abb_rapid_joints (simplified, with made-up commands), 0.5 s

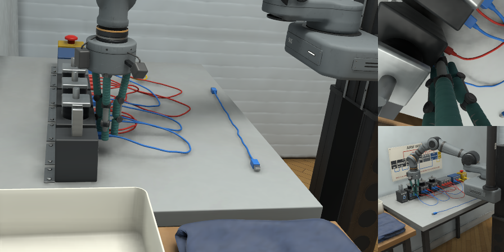R joints -9 -14 62 67 -16 59 21, 653 210 54, 1 0 -100, -24 -97 0, 20. Torso joints 787. Base. Camera 751 1243 495, -24 -90 -37, -97 22 10
MoveAbsJ [-8.8,-14.3,61.7,67.2,-16.1,59.2,21.0], v10, fine, tool0;
g_MoveTo 20.0;
Set_torso [786.7];
Set_base [0.0,0.0,0.0];

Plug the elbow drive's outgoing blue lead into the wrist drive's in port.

MoveAbsJ [-7.8,-16.7,53.2,77.2,-15.5,57.4,24.3], v100, fine, tool0;
g_MoveTo 35.0;
